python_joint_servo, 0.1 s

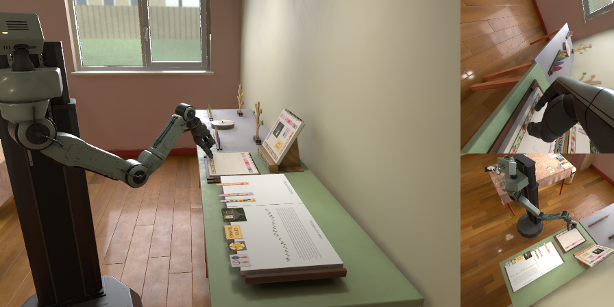R joints -109 48 87 4 -96 -59, -155 687 6, 34 42 -84, -91 38 -17, 16, tips 19 32 149, 20 82 150, 8 53 90, -14 49 79. Torso joints 371. Base. Camera 1277 164 559, -86 38 -34, 40 92 1
arm.servo_j([-1.907, 0.833, 1.525, 0.073, -1.683, -1.027])
arm.gripper.move(0.016)
arm.move_thumb(0.019, 0.032, 0.149)
arm.move_index(0.020, 0.082, 0.150)
arm.move_middle(0.008, 0.053, 0.090)
arm.move_ring(-0.014, 0.049, 0.079)
torso.move(0.371)
base.move(0.000, 0.000, 0.000)

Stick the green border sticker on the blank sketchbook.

arm.servo_j([-1.939, 0.859, 1.451, 0.057, -1.638, -1.010])
arm.gripper.move(0.020)
arm.move_thumb(0.020, 0.032, 0.149)
arm.move_index(0.019, 0.090, 0.151)
arm.move_middle(0.008, 0.052, 0.089)
arm.move_ring(-0.014, 0.049, 0.080)
base.move(0.000, 0.000, -0.001)
